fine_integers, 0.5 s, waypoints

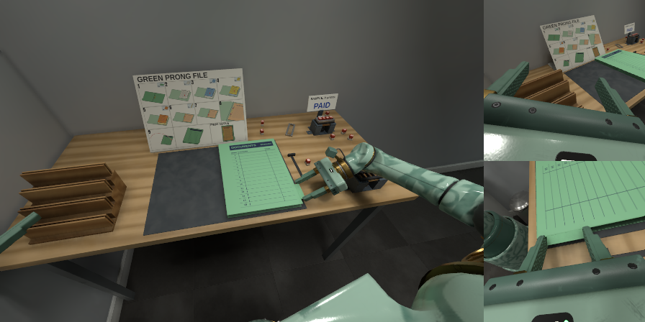R 413 -359 27, 16 80 -58, 98 -21 -1, 59. L 487 321 233, 75 -65 -7, -63 -69 -35, 110. Base. Head -22 46. Camera 143 -30 546, 65 -26 -72, -37 -93 0
41326,-35876,2701,-18405,-14827,-9466,5923,48695,32061,23315,18373,-10892,19587,11000,0,0,0,-3809,7988

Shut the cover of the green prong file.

41272,-35819,3309,-18470,-14864,-9382,7623,48725,32070,23296,18372,-10893,19588,11000,10,-16,-1,-3805,7990
